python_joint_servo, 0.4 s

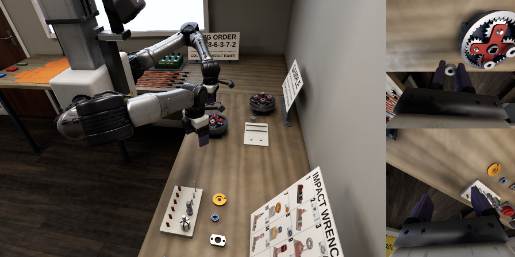R joints 123 33 -119 116 -68 71 26, 447 -129 180, 0 0 -100, 71 -70 -1, 79. L joints 112 50 -115 121 98 -76 56, 441 223 121, 0 1 -100, -19 -98 -1, 24. Torso joints 425. Base. Camera 623 -770 727, -22 76 -61, 97 22 -8
right.servo_j([2.148, 0.580, -2.076, 2.022, -1.188, 1.233, 0.458])
right.gripper.move(0.079)
left.servo_j([1.950, 0.867, -2.010, 2.110, 1.708, -1.332, 0.980])
left.gripper.move(0.024)
torso.move(0.425)
base.move(0.000, 0.000, 0.000)

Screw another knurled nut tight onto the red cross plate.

right.servo_j([2.148, 0.580, -2.077, 2.023, -1.189, 1.232, 0.459])
left.servo_j([1.913, 0.635, -1.990, 1.918, 1.762, -1.290, 1.746])
left.gripper.move(0.013)
